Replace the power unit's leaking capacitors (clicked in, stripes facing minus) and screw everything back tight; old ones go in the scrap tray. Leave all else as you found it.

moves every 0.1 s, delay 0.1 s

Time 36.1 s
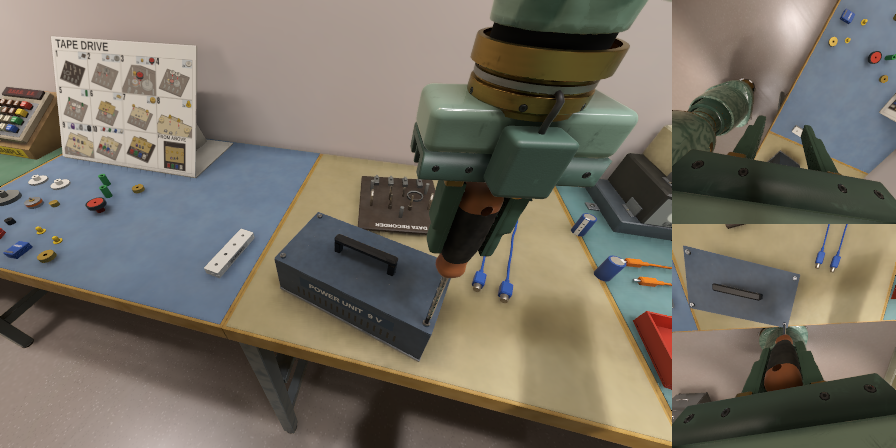C543 R528552289500600499600500493032e599514282 L410539303501600500500500600050e373517251 E500543

R499502500501443500500
R500502500500443501500
R500502499501444501500
R500502499501444501500
R500502499501443501500
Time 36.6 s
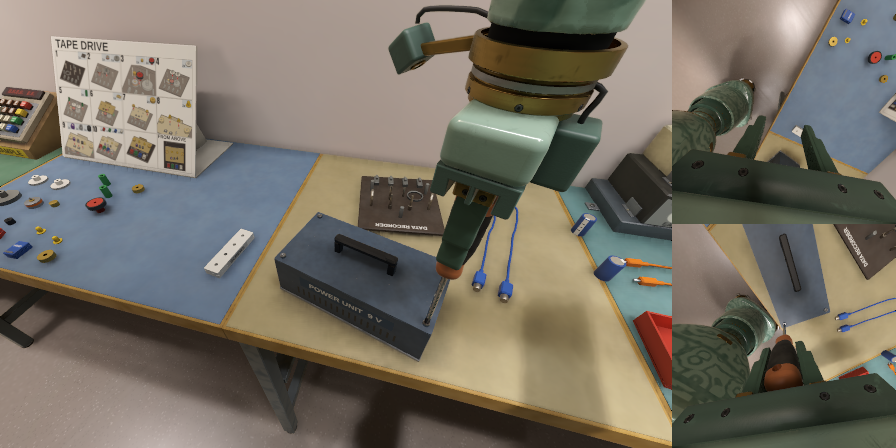C543 R528552289500600499559500581032e599511281 L410539303500600500500500600050e373517251 E500543

R500502500500443500500
R500502500500443500500
R500502499501443501500
R501502499501443501500
R500502499500443501500
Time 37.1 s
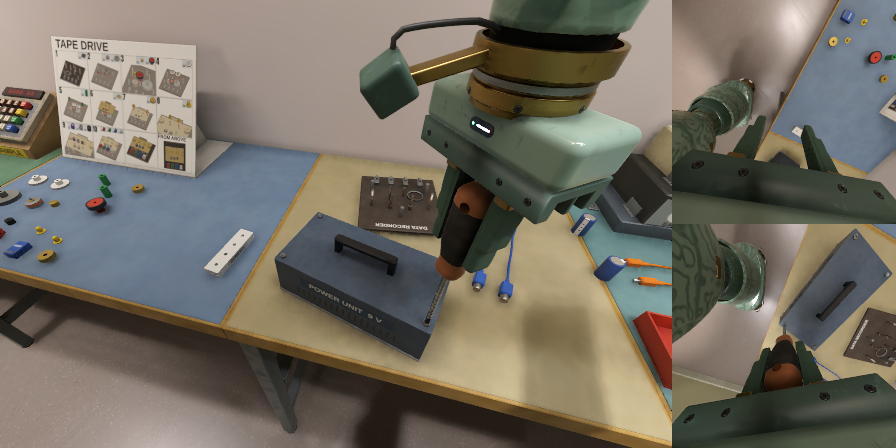C543 R528552288500600500463501593032e599509279 L410539303501600500500500600050e373517251 E500543

R500502500500443500500
R500502500500445500500
R501502500500455501500
R501502500500467501500
R500497500500481501500
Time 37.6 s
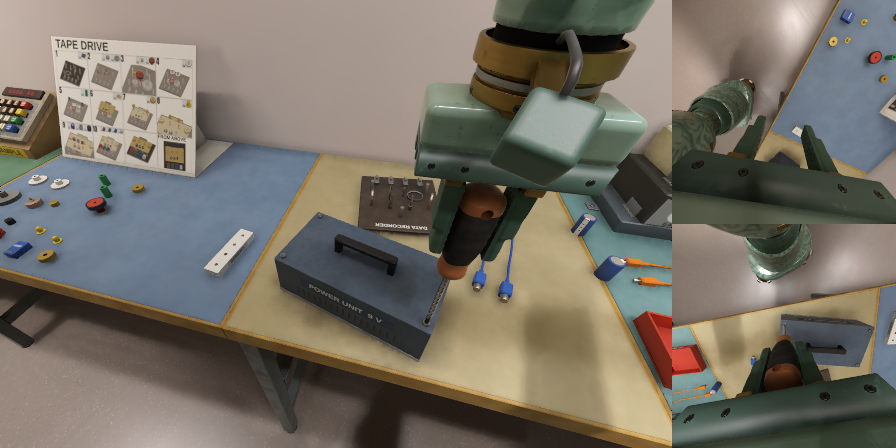C543 R529552288500600500401500514032e600507278 L410539303501600500500500600050e373517251 E500543

R499493499500494500500
R499493499500509500500
R500496499500523500500
R500499499500538500500
R500500500500549500500
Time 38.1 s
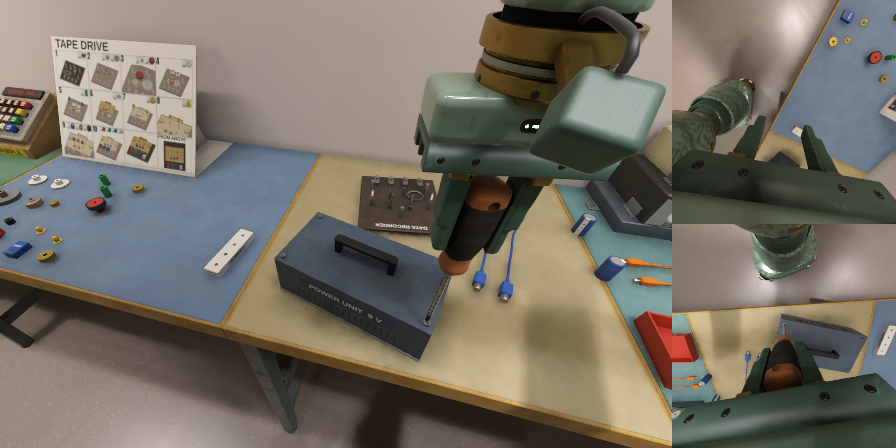C543 R529550288500600500401500513032e600506277 L410539303501600500500500600050e373516251 E500543

R499500500500555500500
R499499500500556500500
R499499500500556500500
R499499500500556500500
R500499500500556500500
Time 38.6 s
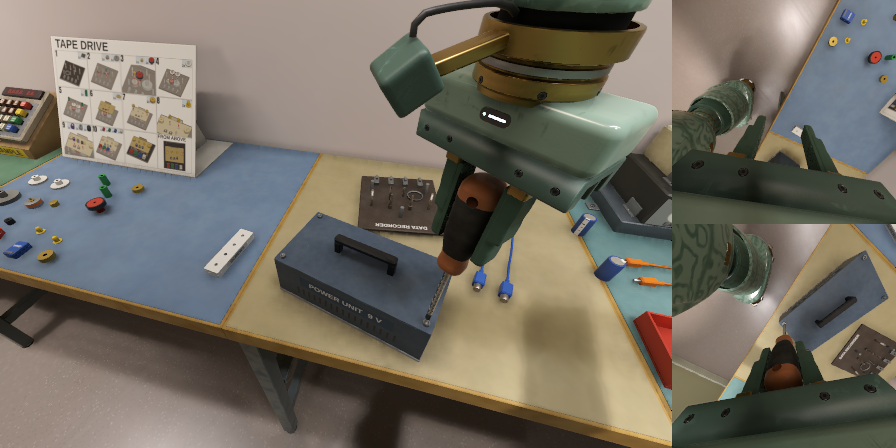C543 R528550288500600500454500589032e599508279 L410539303500600500500500600050e373516251 E500543

R500500500500555500500
R500500500500555500500
R500500500500556500500
R500499500500556500500
R500499500500556500500
